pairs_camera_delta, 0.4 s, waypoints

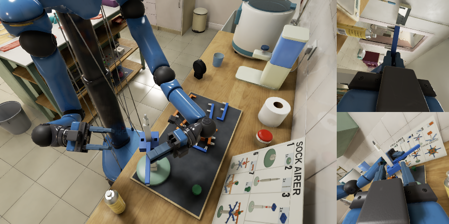R -195 88 602, 99 5 -11, -8 96 -27, 45. L -53 146 599, -85 40 -34, 1 -64 -77, 13. Base. Camera 1832, 0 -65 -76

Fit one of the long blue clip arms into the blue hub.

R: position x=+3 y=+3 z=+4 rotation rx=-0.7 ry=-0.6 rz=+0.2 | L: position x=+0 y=+2 z=+3 rotation rx=-0.4 ry=+0.6 rz=-0.3 grip=-13 | base forward=+0 left=+0 turn_left=+0.0
